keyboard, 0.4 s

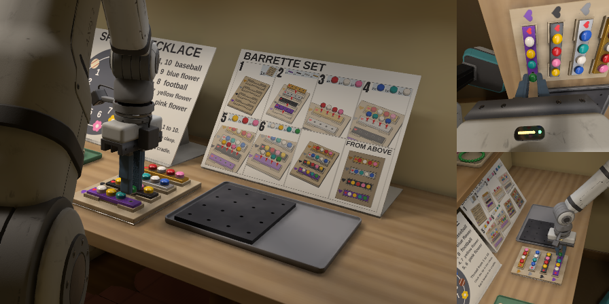R -146 359 872, -1 100 0, 49 1 87, 16. Camera 419, 2 31 95, 100 -8 0

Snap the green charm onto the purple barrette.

> f15 s1 x16
